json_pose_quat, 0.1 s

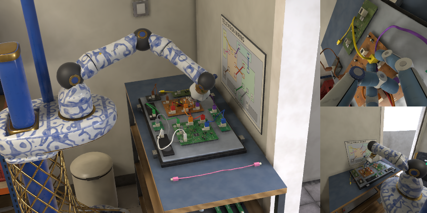R 604 58 77, 3 75 -66, 5 -66 -75, 22, tips 0 30 107, 14 3 150, -13 2 150. Base. Camera 107 -1699 1053, 16 86 -49, 97 -22 -6
{"arm": {"position": [0.604, 0.058, 0.077], "rotation": [0.411, -0.911, -0.017, -0.023], "gripper": 0.022, "thumb": [0.000, 0.030, 0.107], "index": [0.014, 0.003, 0.150], "middle": [-0.013, 0.002, 0.150]}, "base": [0.000, 0.000, 0.000]}

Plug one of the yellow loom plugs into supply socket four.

{"arm": {"position": [0.601, 0.057, 0.077], "rotation": [0.411, -0.911, -0.017, -0.022], "gripper": 0.007, "index": [0.001, 0.001, 0.145], "middle": [-0.001, 0.001, 0.145]}}
